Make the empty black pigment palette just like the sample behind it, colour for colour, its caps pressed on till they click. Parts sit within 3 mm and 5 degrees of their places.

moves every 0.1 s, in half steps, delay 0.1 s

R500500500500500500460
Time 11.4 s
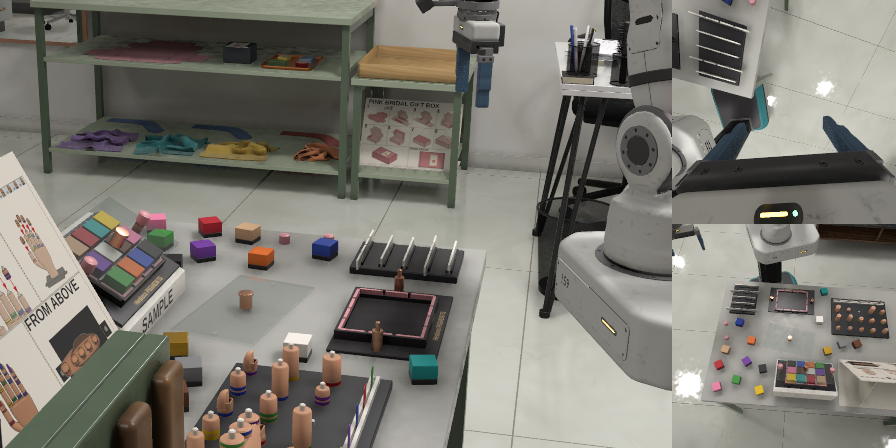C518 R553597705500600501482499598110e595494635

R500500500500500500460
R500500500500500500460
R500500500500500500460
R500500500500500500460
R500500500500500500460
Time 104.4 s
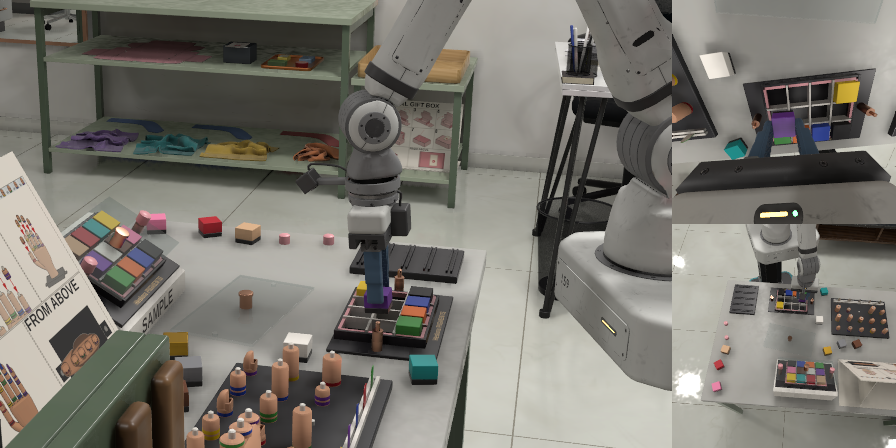C518 R515639589508600499520499598030e560503601

R505504493498498500500
hold
hold
hold
R498506500
R496512500
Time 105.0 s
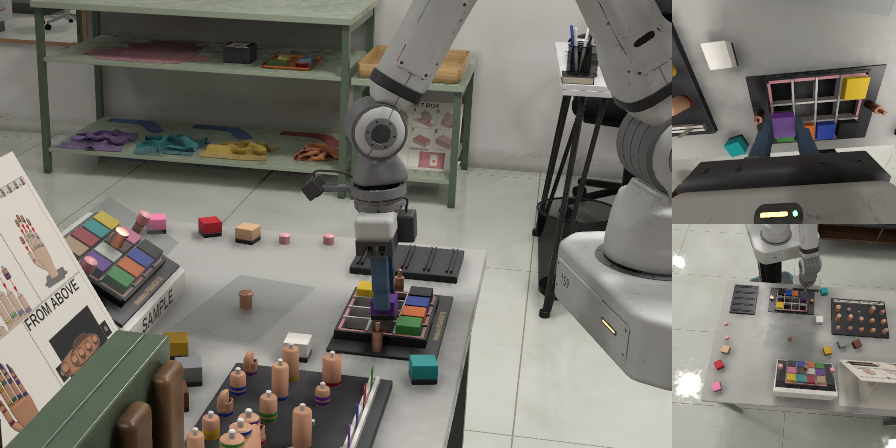C518 R516640587508600498518500598030e560503600

R496514500500498502500
R498512500
R500510502
R498510504
R498512502500502504500
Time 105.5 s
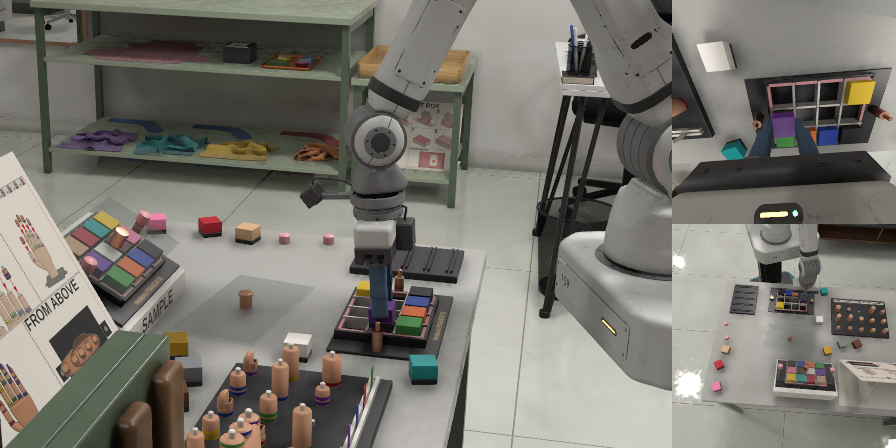C518 R515643588508600499517500599030e558505599

R502516500501502510500
R502518498501500512500
R502516498501498510500
hold
hold
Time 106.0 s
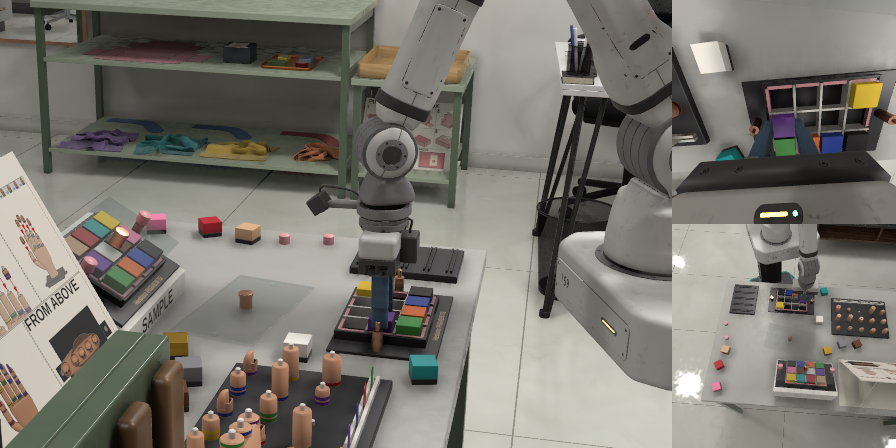C518 R516647588501600499518501598030e556506598

hold
R500500500500500500510
R500500500500500500506
hold
hold
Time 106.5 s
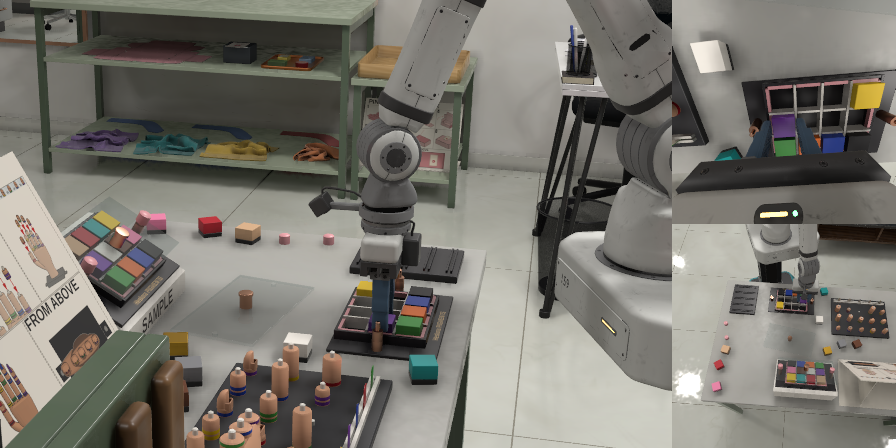C518 R516648587500600499517501598039e556506598

hold
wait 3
R500488500
R500476502
R495458513500502500500
R487450526502502500510
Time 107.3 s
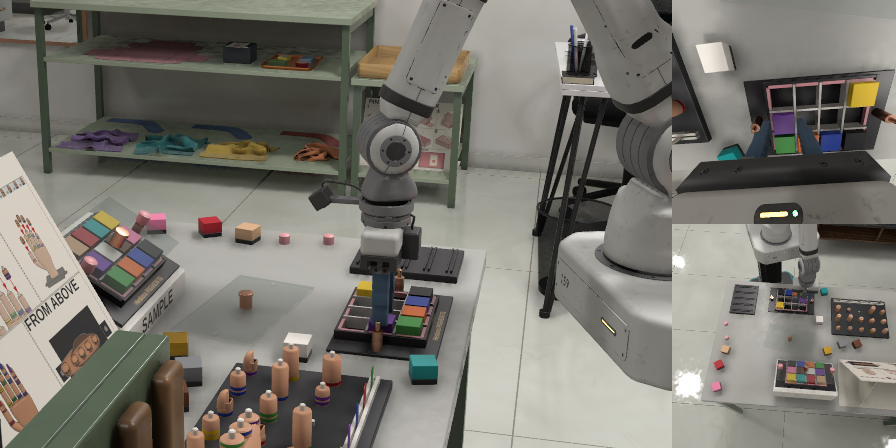C518 R516645588500600499517501598036e558504599

R470452552500504500500
R459464575500504500500
R445480597500506500500
R438492608502508500500
R435500616502508500500
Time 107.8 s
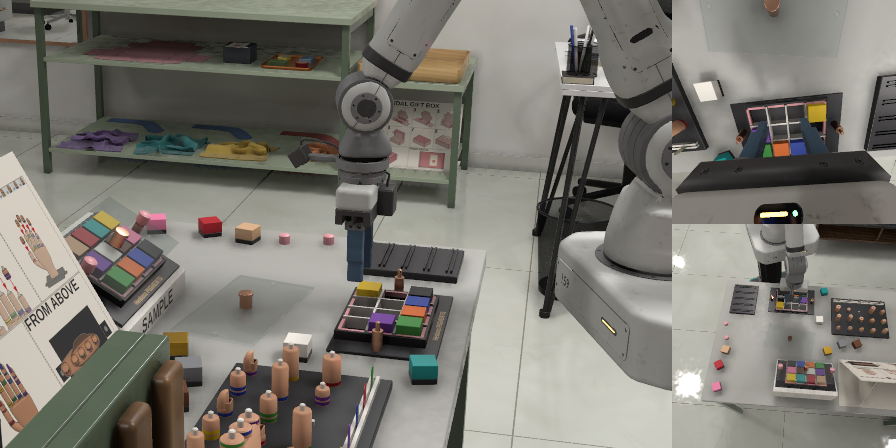C518 R506636604500600499521501598046e562501607

R435502618500508500500
R435500618500508502500
R435500616502508502500
R435500616502506502500
R433502617502506500500
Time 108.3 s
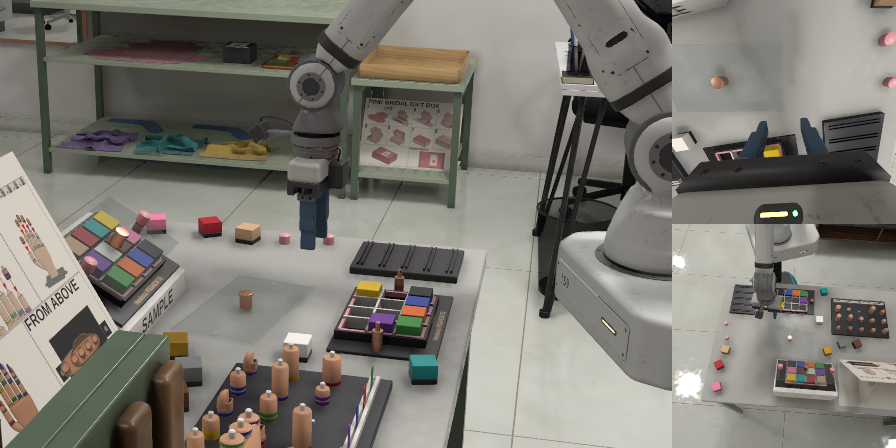C518 R490636633500600500528500596046e553507621

R433500617500508500500
R435500616500508500500
R435504616502508502500
R437512614502508502500
R440524604
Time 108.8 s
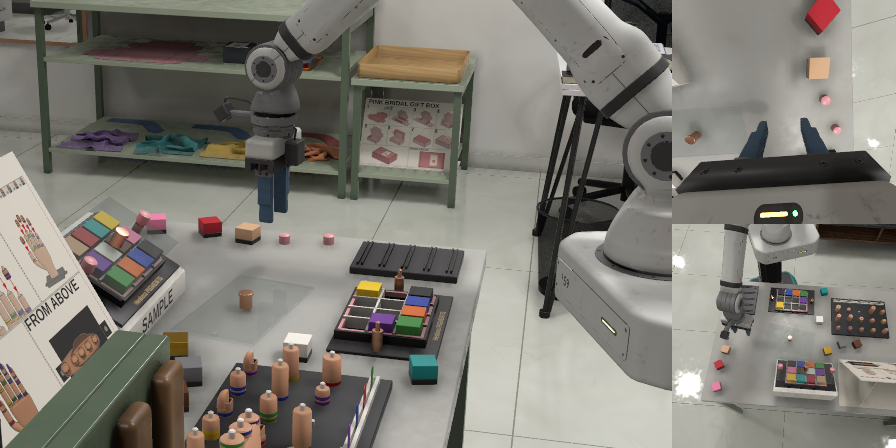C518 R475636659500600499533501594046e543519635

R448532591500506500500
R463530565
R477520541
R490508517502502502500
R497502506
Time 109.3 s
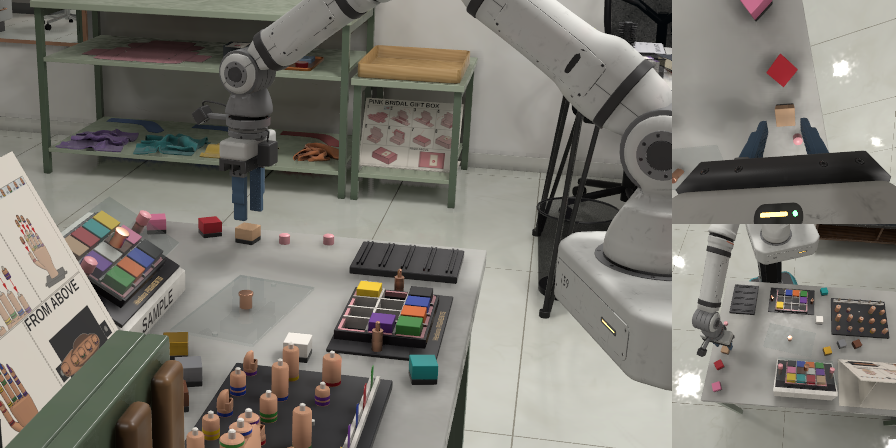C518 R463642679501600499537500593046e535533646

hold
hold
hold
R500508500
R500518500
R500528500
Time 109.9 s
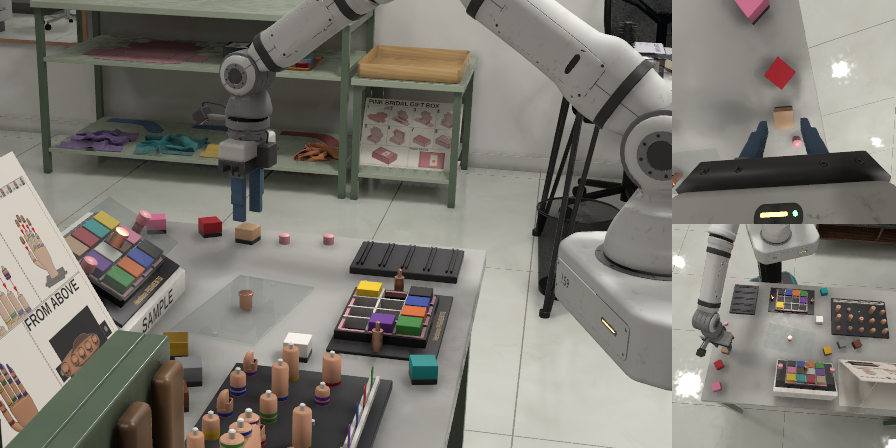C518 R463643680500600500538500592046e534534647

R500530500500500500492
R502524498
R500514500
R500506500
hold
